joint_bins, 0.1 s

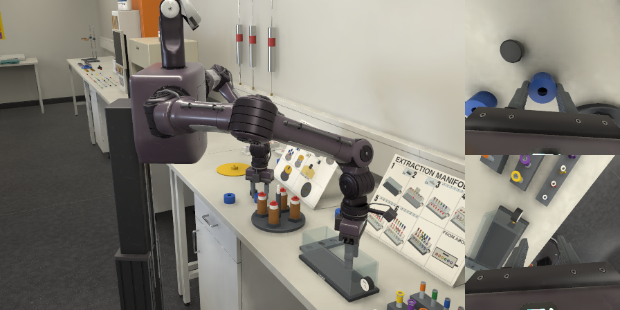R joints 101 41 -124 77 -65 14 -31, 556 -304 170, 0 0 -100, -37 -93 0, 53. L joints 67 84 -113 107 -46 -15 -2, 297 411 26, 0 0 -100, 94 -35 0, 46. Torso joints 931. Base. Camera 355 -1365 810, -9 94 -32, 100 9 -2

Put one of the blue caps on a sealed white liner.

128 128 128 128 128 128 128 122 130 132 130 134 123 127 130 85 128 128 128 128
